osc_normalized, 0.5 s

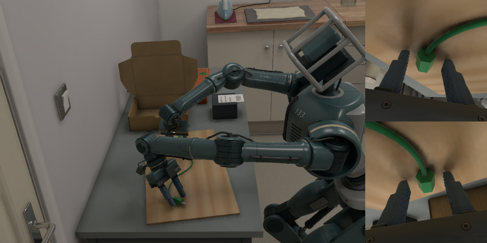R 572 -134 830, -3 -55 -83, 100 -6 1, 45. L 525 243 828, -45 28 -85, -53 -85 0, 45. Base. Camera 301 1316 1730, 15 -86 -49, -99 -13 -7

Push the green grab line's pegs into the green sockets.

[0.000, 0.001, -0.020, 0.000, 0.000, 0.000, 0.90, 0.000, -0.001, -0.022, 0.000, 0.000, 0.000, 0.92, 0.000, 0.000, 0.000]
